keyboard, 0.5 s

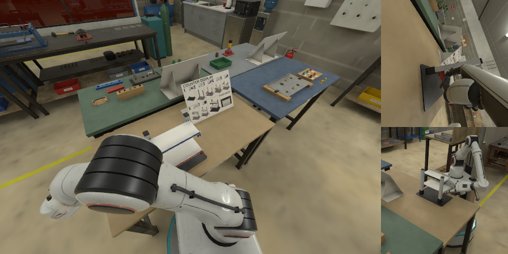R -219 654 237, 67 74 3, 23 -25 94, 0, tips 46 111 134, 41 156 173, 7 57 91, -14 53 84, -31 53 77. Base. Head -11 49. Camera 756, 0 76 65, 100 0 0

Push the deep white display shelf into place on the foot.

> d6 r1 w7
